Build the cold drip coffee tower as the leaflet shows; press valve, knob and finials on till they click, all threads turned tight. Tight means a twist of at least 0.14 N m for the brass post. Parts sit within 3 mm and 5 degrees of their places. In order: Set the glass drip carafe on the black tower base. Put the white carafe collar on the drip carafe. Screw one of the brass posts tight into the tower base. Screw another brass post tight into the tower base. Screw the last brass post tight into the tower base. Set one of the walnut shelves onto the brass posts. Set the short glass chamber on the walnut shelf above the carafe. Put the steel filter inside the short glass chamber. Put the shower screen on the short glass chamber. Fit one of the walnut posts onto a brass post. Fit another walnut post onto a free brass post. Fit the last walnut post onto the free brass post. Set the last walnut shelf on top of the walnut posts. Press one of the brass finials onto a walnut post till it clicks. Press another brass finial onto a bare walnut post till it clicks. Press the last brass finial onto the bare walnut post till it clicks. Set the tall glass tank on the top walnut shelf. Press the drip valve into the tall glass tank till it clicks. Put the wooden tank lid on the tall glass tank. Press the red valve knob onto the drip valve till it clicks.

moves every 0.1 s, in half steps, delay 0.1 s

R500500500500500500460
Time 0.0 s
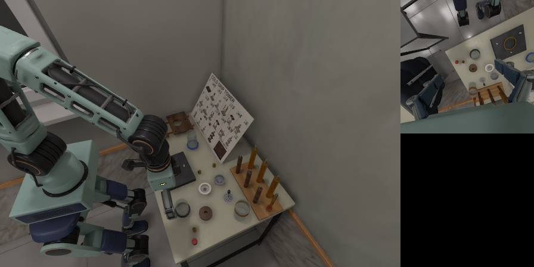C548 R471647320499600500476500597138e400528335

R508500502500498500460
R520502503500494500460
R544514506500486500460
R570530508500480500466
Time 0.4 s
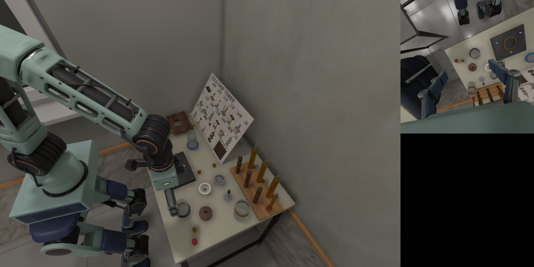C548 R476648320499600500471500596101e405529334

R592546512500474500500
R606558514500468500500
R616566516501464498500
R618568517501464498500
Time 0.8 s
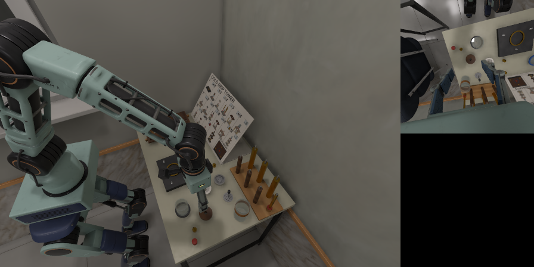C548 R495658323498600500453499588081e421537332

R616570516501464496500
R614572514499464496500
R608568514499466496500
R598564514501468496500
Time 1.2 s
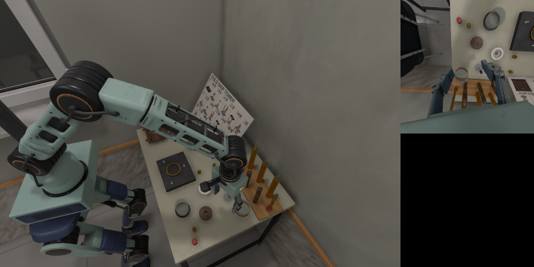C548 R522675326498600500429499570081e448560330

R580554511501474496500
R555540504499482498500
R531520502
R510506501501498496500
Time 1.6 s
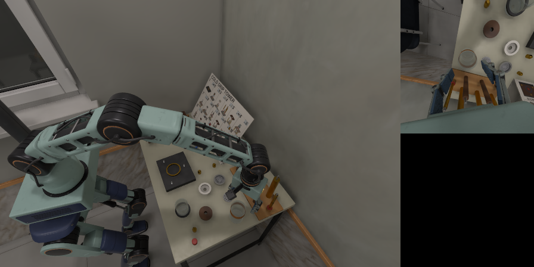C548 R535684328498600500420498560081e457574330

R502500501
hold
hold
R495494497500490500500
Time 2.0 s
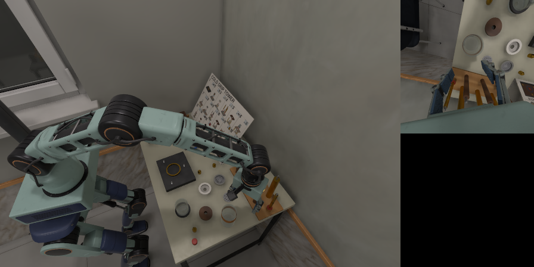C548 R535684328499600500420499560081e457575330

R486484492500476500500
R467484485498460499500
R444492477498442499500
R442504476500442500500
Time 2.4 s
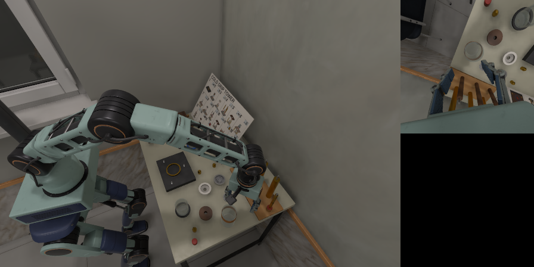C548 R528682325500600499406500534081e452568326

R456512480500454500500
R476512489499472502500
R490506497499488502500
R498502499
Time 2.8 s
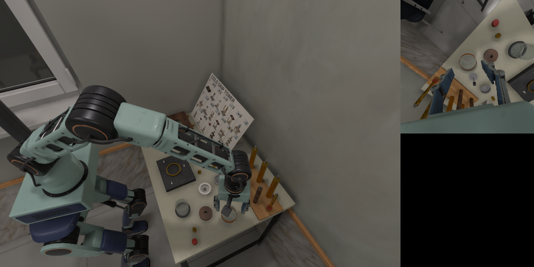C548 R522684322500600500401500510081e449564322

hold
hold
R500510500
R498528499
R498538499
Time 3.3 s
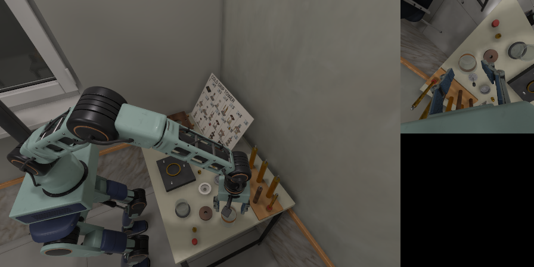C548 R522685322500600500401500511081e450565322

R500538500
R502524501
R500510500
hold
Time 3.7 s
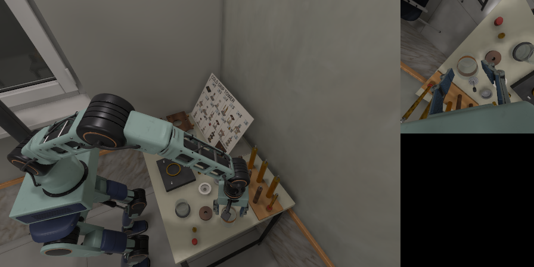C548 R522692322499600500401499511081e452569322

R500500500
R500500500500500500460
R500500500500500500460
R500500500500500500460
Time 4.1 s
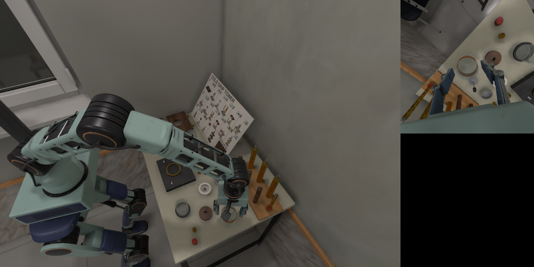C548 R522692322499600500401499511069e452569322

R500500500500500500460
R500500500500500500460
R500500500500500500490
R500500500500500500490
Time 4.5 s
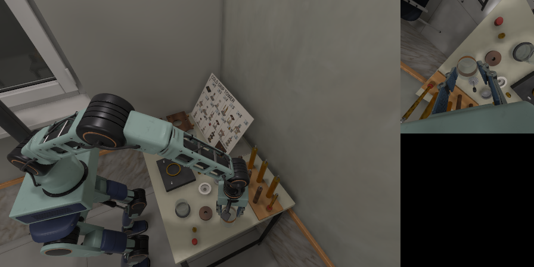C548 R522692322499600500401499511058e452569322

R500500500500500500490
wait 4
R500498500
R500490500e501490498
R500474500e501474498
R500458500e500460500
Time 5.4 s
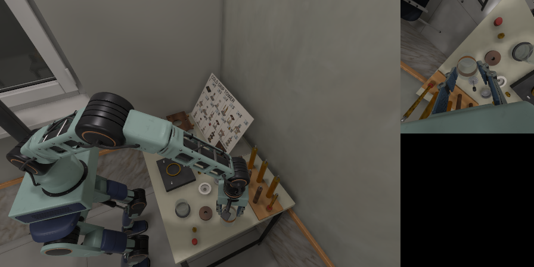C548 R522689322499600500401499511058e452566322

R500448500e498452501
R500446500e496452501
R500454500e498458499
R500462500e500462500
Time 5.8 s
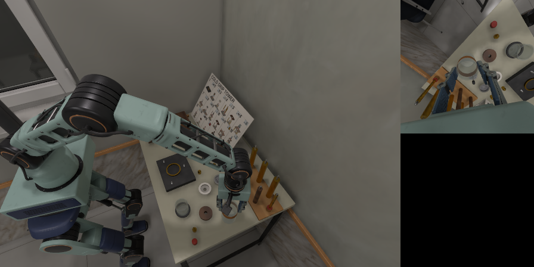C548 R522678322500600499401500511058e451556322

R500464500e502464501
R500464500e502462501
R500472500e504466499
Re504482499
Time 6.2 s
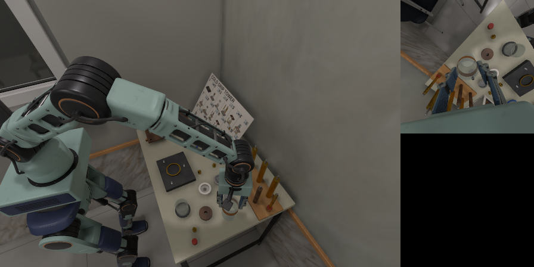C548 R522672322499600500401500511058e452549322

hold
hold
hold
hold
